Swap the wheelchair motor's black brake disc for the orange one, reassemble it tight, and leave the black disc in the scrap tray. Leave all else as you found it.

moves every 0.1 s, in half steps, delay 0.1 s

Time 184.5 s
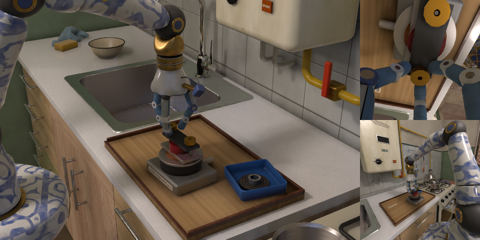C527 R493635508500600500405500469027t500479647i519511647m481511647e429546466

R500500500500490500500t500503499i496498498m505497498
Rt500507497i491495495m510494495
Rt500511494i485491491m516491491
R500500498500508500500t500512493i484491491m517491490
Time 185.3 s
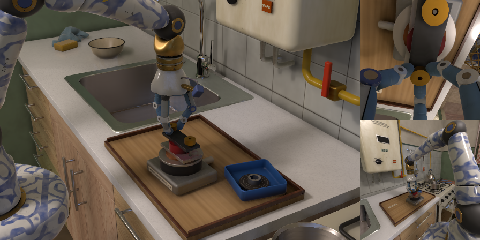C527 R493635509500600500401500487020t500482646i516509646m484510646e429546467

R500498500500614500500i483492491
R500498500500614500500
R500498500500614500500
R502498500500616500500
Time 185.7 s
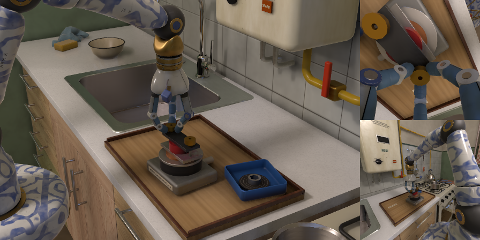C527 R493635508500600500423500563020t500482646i516508646m484510646e427545471

R502498498500614500500
R502498500500614500500
R500498500500612500500i482492490m516489490
R500498500500614500500
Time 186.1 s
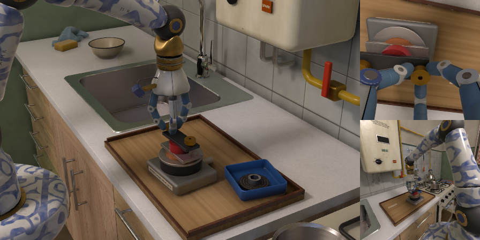C527 R493635508499600500495500600020t500482646i517508646m485510646e426544474

R502498500500614498500
R502498498500612498500
R502498498500614500500t500513494m515489491
R502498498500614500500
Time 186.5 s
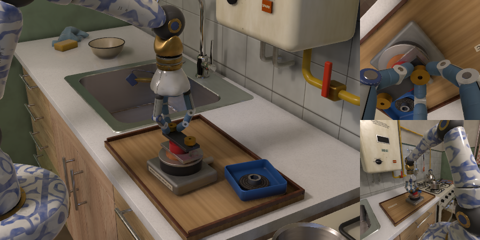C527 R493635509500600500570500572020t500482646i517508646m485509646e424544477

R502498498500614500500
R500498498502614500500
R502498498500616500500
R502496498500614500500
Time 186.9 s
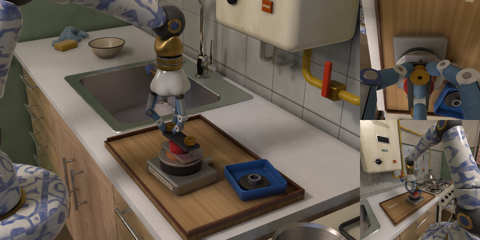C527 R493635509500600500600500498020t500482646i516508646m484509646e423544479

R502496498500614498500
R500498498500614498500
R500498498500614500500i483494491
R500496498500614500500
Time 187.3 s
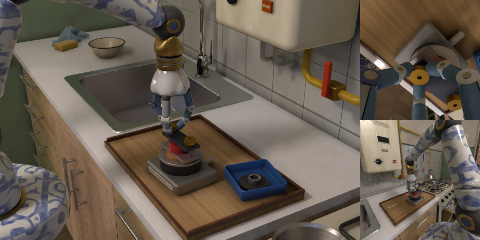C527 R493635509500600500566500425020t500481646i516508646m484508646e422544481

R500496500500614500500
R500496500500616500500
R500496498500614500500
R500496498500610498500e498498502
